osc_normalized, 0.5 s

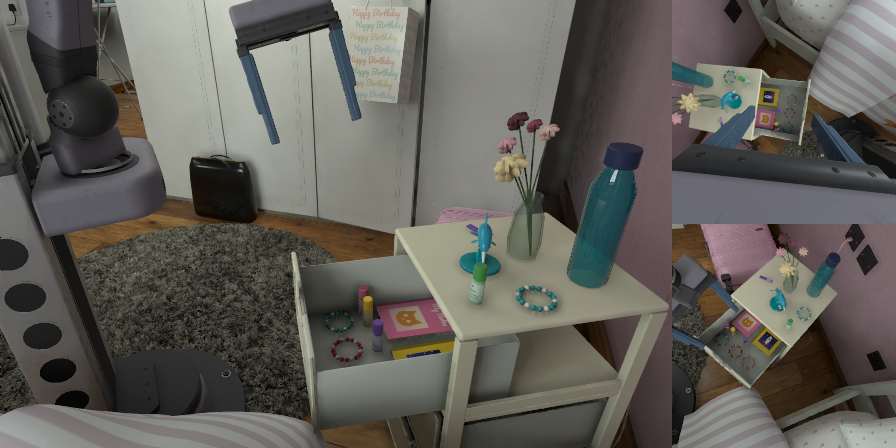R 354 -318 816, 12 -35 -93, -94 25 -22, 105. Camera 125 -874 983, 37 80 -48, 90 -43 -2

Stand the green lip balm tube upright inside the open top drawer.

[0.483, -0.413, -0.137, -0.131, 0.138, 0.537, -0.30]
